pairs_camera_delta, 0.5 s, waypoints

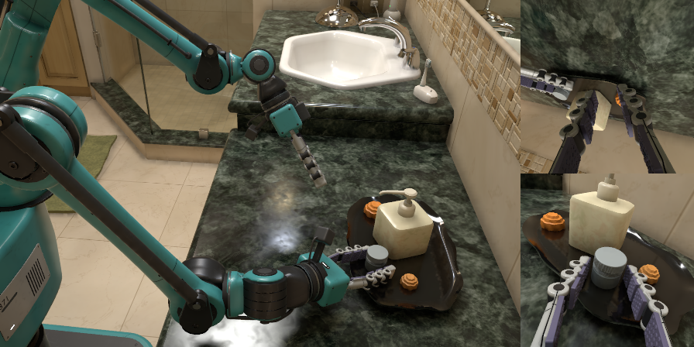R 211 167 850, 80 -7 60, 55 47 -69, 49. L 119 5 954, 49 86 16, 6 -21 98, 29. Camera 1409, 0 -82 -57

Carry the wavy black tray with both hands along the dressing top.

R: position x=-29 y=-8 z=-31 rotation rx=-6.3 ry=-0.6 rz=-2.7 grip=-8 | L: position x=+22 y=-8 z=+19 rotation rx=-17.2 ry=-15.8 rz=-7.6 grip=-4
